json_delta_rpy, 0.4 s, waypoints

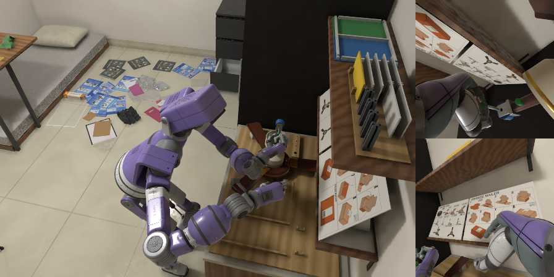R 523 -154 1185, 18 81 -56, 91 7 40, 32, tips 15 15 124, 15 79 126, 6 43 74, -10 40 66. L 515 195 1120, -6 94 33, -96 4 -27, 3, tips 18 -34 106, 18 -58 108, 7 -45 62, -10 -43 56. Base. Camera 454 -946 2181, -17 69 -71, 97 23 -1

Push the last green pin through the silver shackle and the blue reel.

{"right": {"position": {"x": -0.1, "y": 0.0, "z": 0.0}, "thumb": {"thumb_x": 0.1, "thumb_y": -0.4, "thumb_z": 0.0}, "index": {"index_x": 0.0, "index_y": 0.1, "index_z": 0.0}, "middle": {"middle_x": 0.0, "middle_y": 0.0, "middle_z": -0.6}, "ring": {"ring_x": 0.0, "ring_y": 0.0, "ring_z": 0.1}}, "left": {"position": {"x": -0.1, "y": 6.6, "z": -0.6}, "rotation": {"roll": 0.2, "pitch": 0.3, "yaw": -0.4}, "grip": 0.01, "thumb": {"thumb_x": 0.1, "thumb_y": -3.7, "thumb_z": -1.4}, "index": {"index_x": 1.1, "index_y": 5.9, "index_z": -3.1}, "middle": {"middle_x": 0.0, "middle_y": -0.1, "middle_z": 0.0}, "ring": {"ring_x": 0.0, "ring_y": -0.1, "ring_z": 0.0}}, "base": {"forward": 0.0, "left": 0.1, "turn_left": 0.0}}
